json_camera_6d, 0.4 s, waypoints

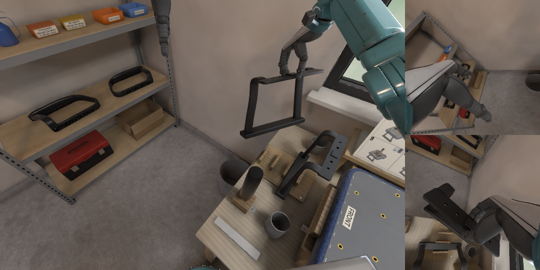R 291 -197 572, 14 89 44, -33 -38 87, 33, tips 14 23 124, 22 71 125, 5 71 125. L -87 -219 404, 0 67 75, 14 74 -66, 96, tips 15 12 123, 21 -106 124, 4 -106 125. Base. Camera 745, 0 -67 -75
{"right": {"position": [0.291, -0.197, 0.572], "rotation": [-0.935, 0.263, -0.238, -0.326, -0.378, 0.866], "gripper": 0.033, "thumb": [0.014, 0.023, 0.124], "index": [0.022, 0.071, 0.125], "middle": [0.005, 0.071, 0.125]}, "left": {"position": [-0.087, -0.219, 0.404], "rotation": [0.990, -0.105, 0.095, 0.142, 0.739, -0.659], "gripper": 0.096, "thumb": [0.015, 0.012, 0.123], "index": [0.021, -0.106, 0.124], "middle": [0.004, -0.106, 0.125]}, "base": [0.000, 0.000, 0.000]}

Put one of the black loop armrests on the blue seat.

{"right": {"position": [0.363, -0.216, 0.513], "rotation": [-0.998, 0.045, -0.035, -0.050, -0.422, 0.905], "gripper": 0.019, "thumb": [0.019, 0.065, 0.106], "index": [0.021, 0.046, 0.117], "middle": [0.005, 0.050, 0.117]}, "left": {"position": [-0.087, -0.219, 0.404], "rotation": [0.990, -0.105, 0.095, 0.142, 0.739, -0.659], "gripper": 0.096, "thumb": [0.015, 0.012, 0.123], "index": [0.021, -0.106, 0.124], "middle": [0.004, -0.106, 0.125]}, "base": [0.000, 0.000, 0.000]}
